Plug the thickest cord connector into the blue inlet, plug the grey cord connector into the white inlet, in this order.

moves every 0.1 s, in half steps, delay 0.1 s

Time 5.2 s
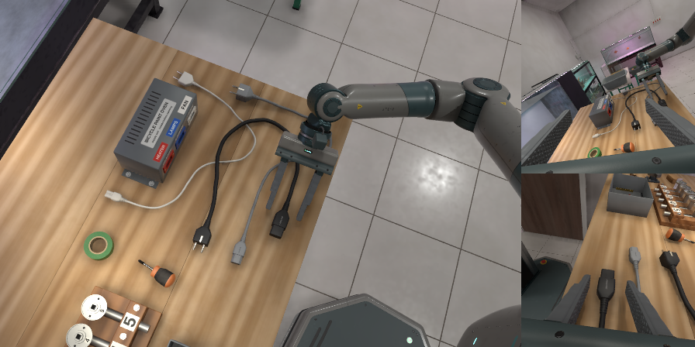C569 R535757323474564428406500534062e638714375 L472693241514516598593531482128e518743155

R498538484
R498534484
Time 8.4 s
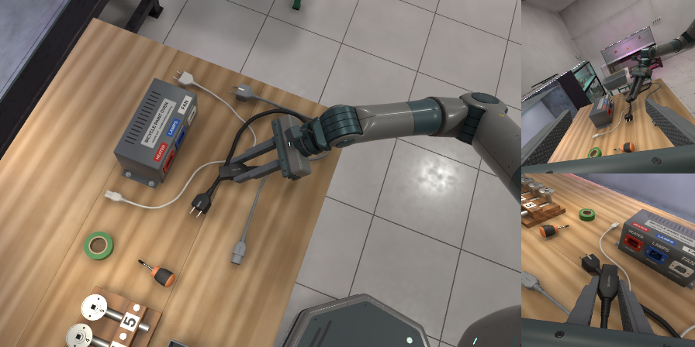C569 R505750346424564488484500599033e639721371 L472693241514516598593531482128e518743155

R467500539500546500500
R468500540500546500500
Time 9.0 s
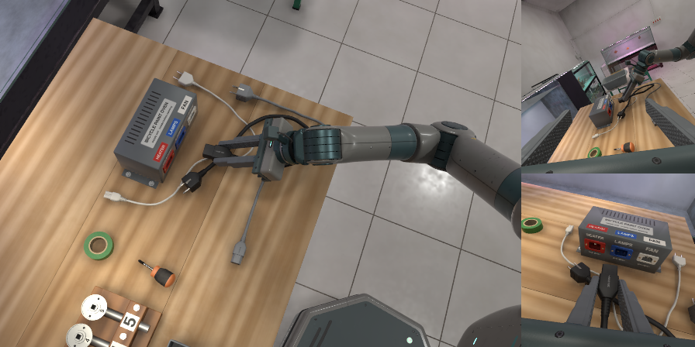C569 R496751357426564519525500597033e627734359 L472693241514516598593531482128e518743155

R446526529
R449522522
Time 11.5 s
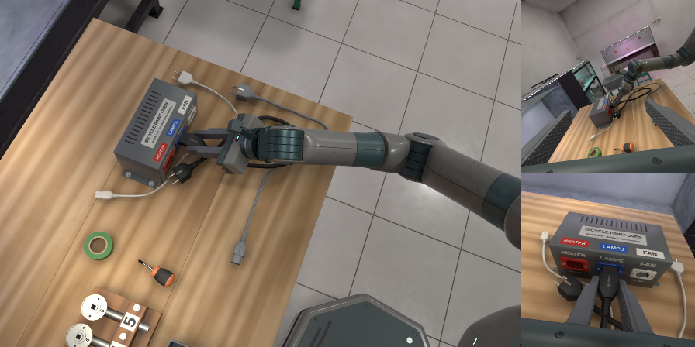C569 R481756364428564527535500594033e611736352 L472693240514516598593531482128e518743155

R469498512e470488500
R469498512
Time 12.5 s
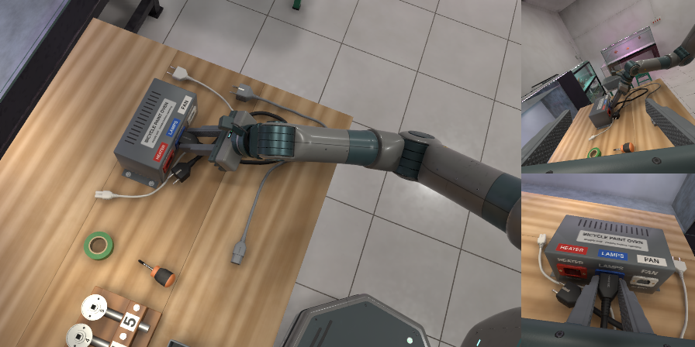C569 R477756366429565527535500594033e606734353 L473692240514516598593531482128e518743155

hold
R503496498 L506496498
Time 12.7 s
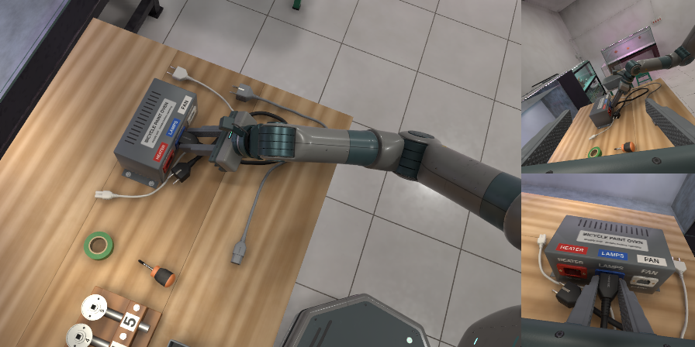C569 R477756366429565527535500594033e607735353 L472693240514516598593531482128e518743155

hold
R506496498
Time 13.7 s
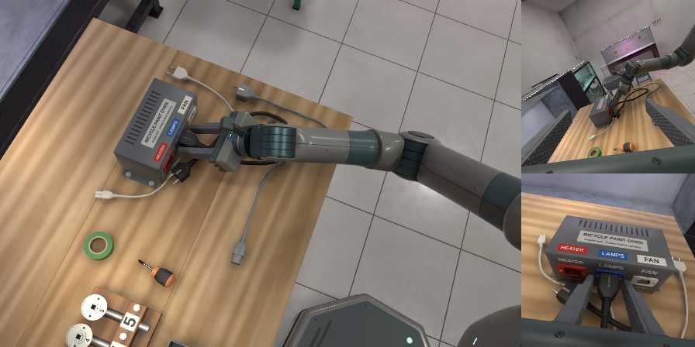C569 R477756365429564527535500593051e607735353 L472693240514516598593531482128e519743154

R503494500
R513472497
R522446493
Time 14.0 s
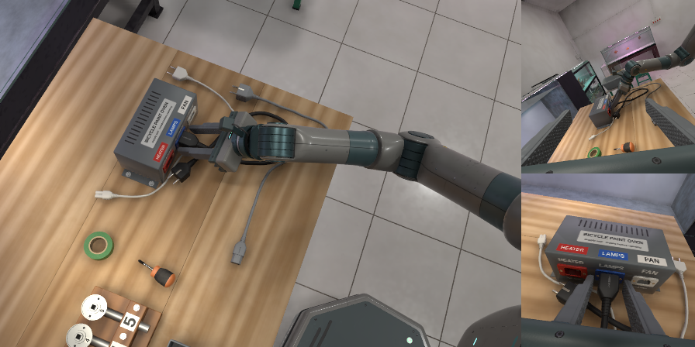C569 R477756365429564527535500594051e607735353 L472693240514516598593531482128e519743155

R535422486500496500500
R540412477498490501500
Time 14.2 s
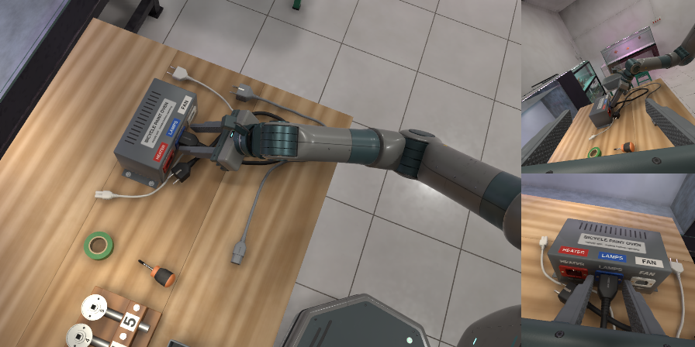C569 R479752365429564527535500594051e608734354 L472693240514516598593531482128e519743155

R541430465498478501500
R537456456500466503500
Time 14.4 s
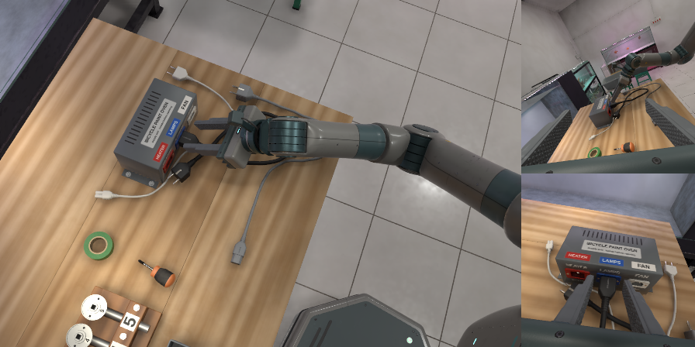C569 R482744363428564526533500594051e609732356 L472693240514516598593531482128e519743155

R529484450500458503500
R525496448498454501500
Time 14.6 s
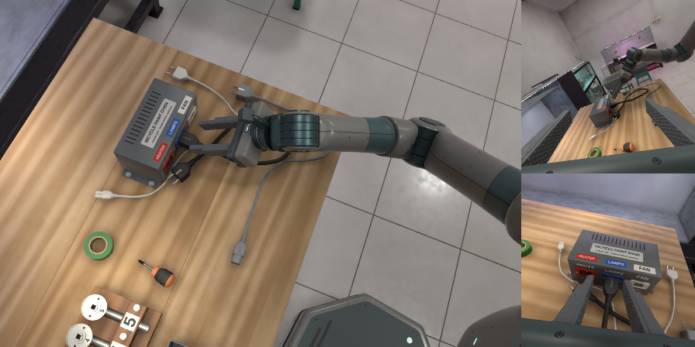C569 R485740361426564521528500596051e613730360 L472693240514516598593531482128e519743155

R524502446498454501500
R525504448498454501500
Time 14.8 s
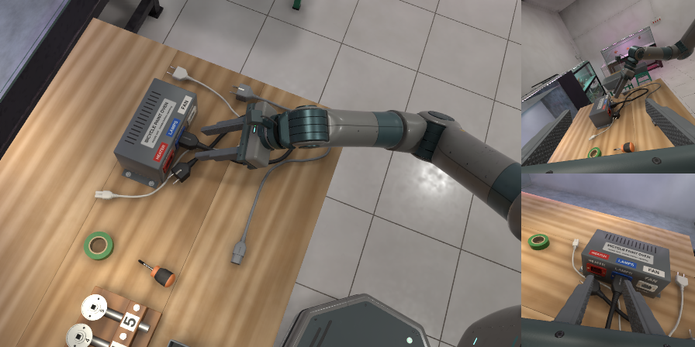C569 R487739356424563512515500599051e617728363 L472693240514516598593531482128e519743155

R527506446498454501500
R528504448498454501500
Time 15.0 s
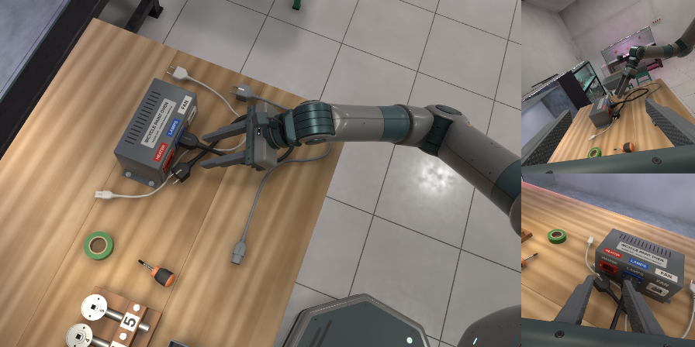C569 R489740350423563498498500600051e620726365 L472693240514516598593531482128e519743155

R528504448497454502500
R529504450497454502500
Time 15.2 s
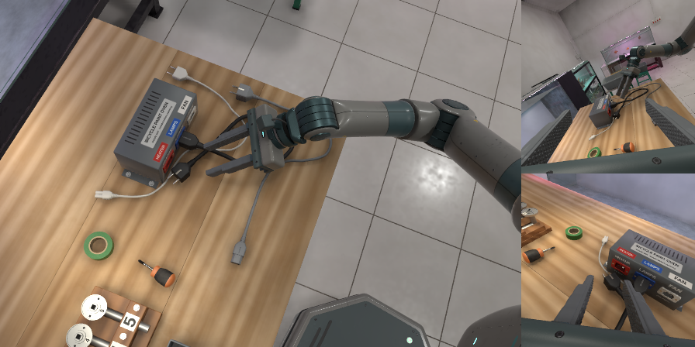C569 R492740346423563487484501599051e623724368 L472693240514516598593531482128e518743155

R528504448497454502500
R528502451500454503500
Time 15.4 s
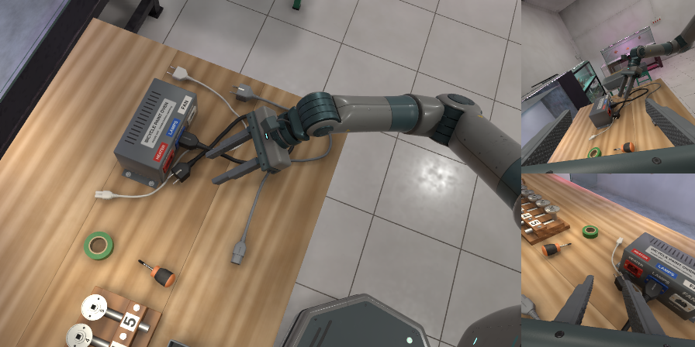C569 R494741341426562476470501595051e625721370 L472693240514516598593531482128e518743155

R529504450500454503500
R532504450498454501500
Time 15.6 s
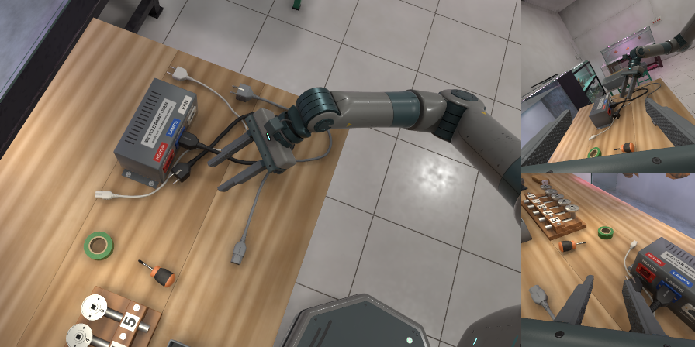C569 R496741337429562466457501590051e626720371 L472693240514516598593531482128e518743155

R532504450498454501500
R532502450498454501503
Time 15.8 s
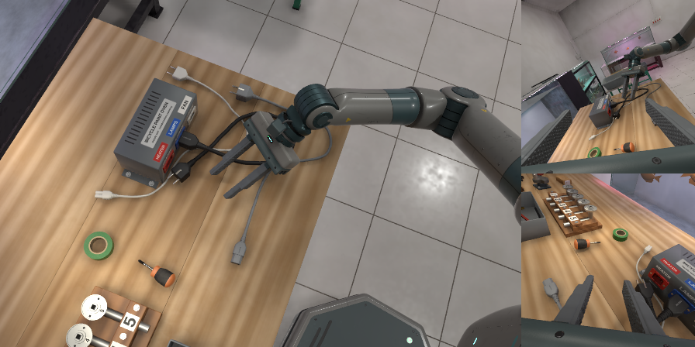C569 R499742333434561456445501584051e626718372 L472693240514516598593531482128e518743155

R531502448498454501500
R532504450498454501500
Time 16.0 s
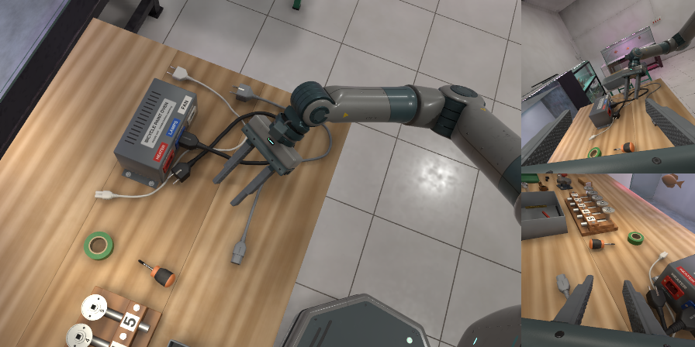C569 R502742328441561447434501575054e625718372 L472693240514516598593531482128e518743155

R533504451498454501500
R535504453497454502500
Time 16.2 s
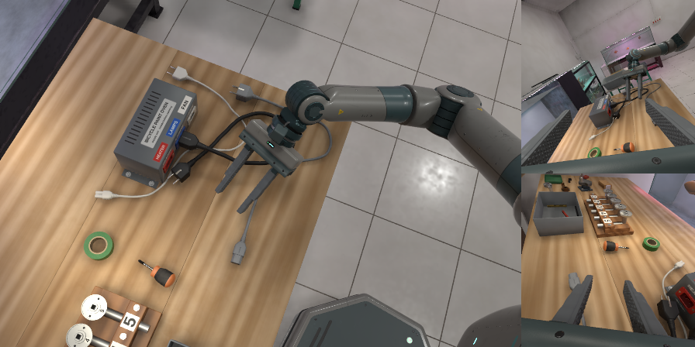C569 R504743324449560439424501565054e622718372 L472693240514516598593531482128e518743155

R535504450497454502500
R533510451500456503500
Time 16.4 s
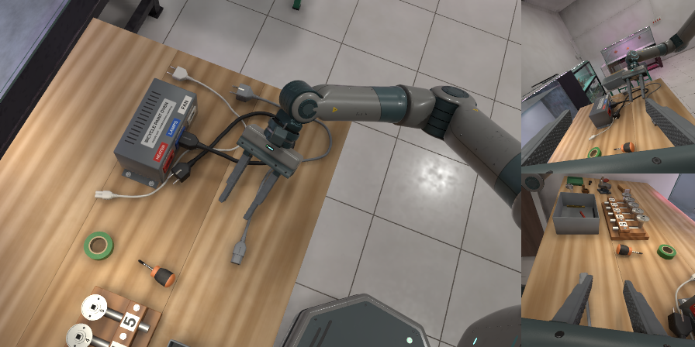C569 R507743320457560432416501554054e619718371 L472693240514516598593531482128e518743155

R526530449501460502500
R519552450500468500500
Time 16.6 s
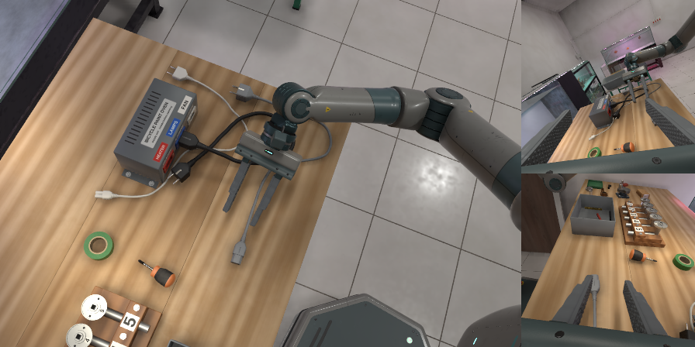C569 R510744315467559426409500542054e616719370 L472693240514516598593531482128e518743155

R511562456500480500500
R504556469
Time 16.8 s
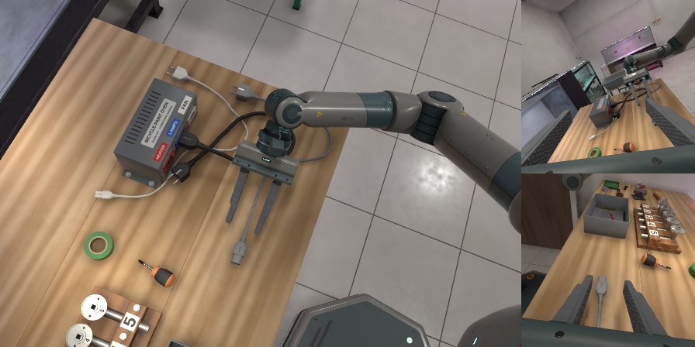C569 R512748311475559423405500531054e613720368 L472693240514516598593531482128e518743155

R501536482
hold
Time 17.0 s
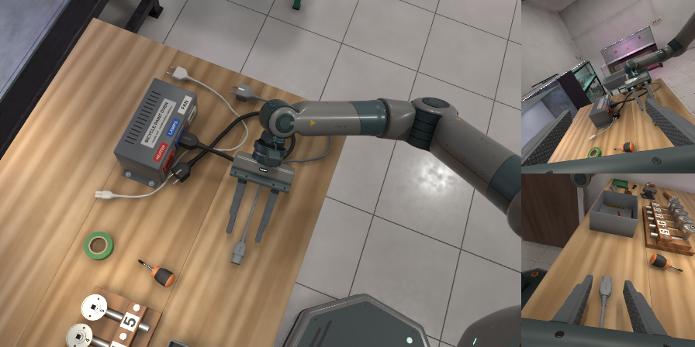C569 R512753308477559422404500528054e612723366 L472693240514516598593531482128e518743155

hold
R502500499
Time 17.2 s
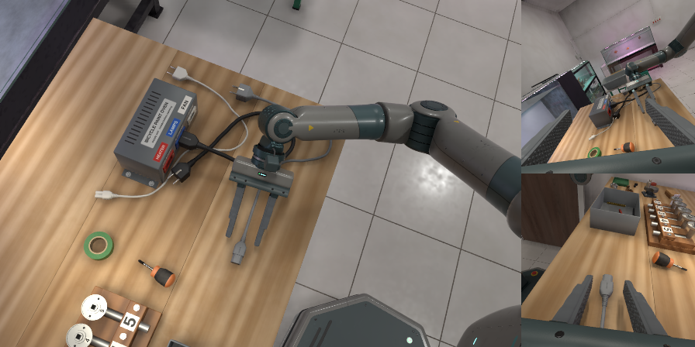C569 R512756307478559422404500528054e612723365 L472693240514516598593531482128e518743155

hold
R502502499
R499514493
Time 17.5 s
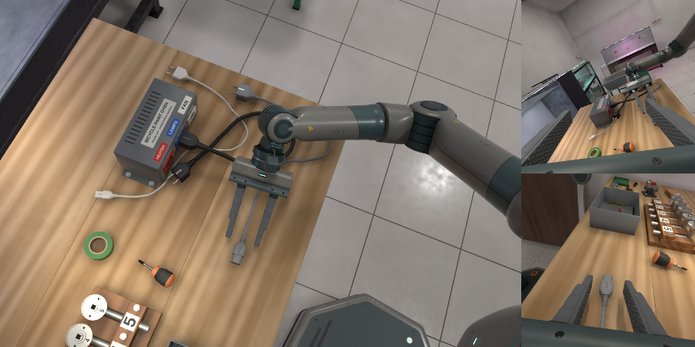C569 R512756307478559422404500528054e612723365 L472693240514516598593531482128e518743155

R498528484
R497536482
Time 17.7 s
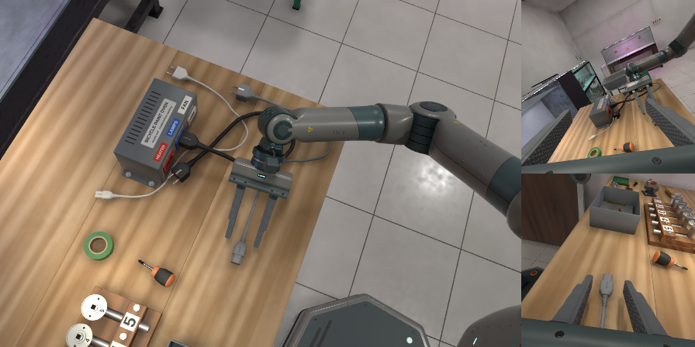C569 R511758306478559422404500528054e612724365 L472693240514516598593531482128e518743155

R498536484
R499530488
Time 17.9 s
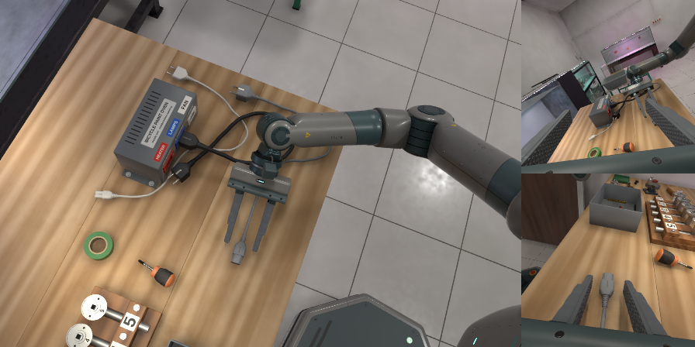C569 R511761304478559422404500528054e611725364 L472693240514516598593531482128e518743155

R500526490
R499516493
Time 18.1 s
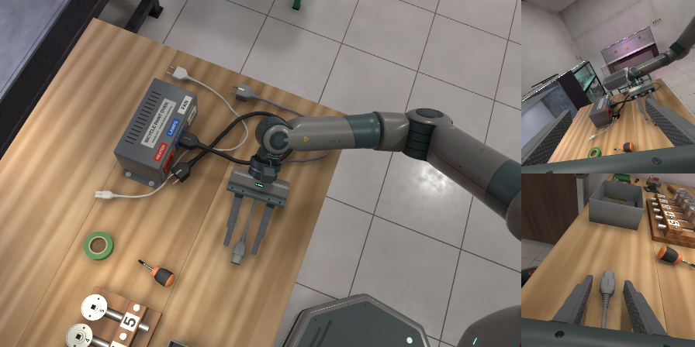C569 R511763304478559422404500528054e611727362 L472693240514516598593531482128e518743155

hold
hold
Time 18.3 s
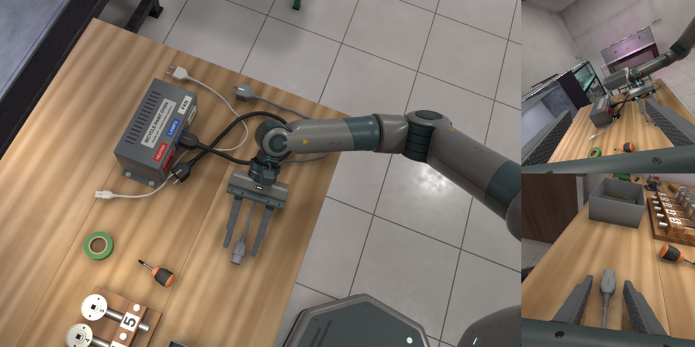C569 R511765303478559422404500528054e611727362 L472693240514516598593531482128e519743155

R503498500500500500460
R503498500500500500460
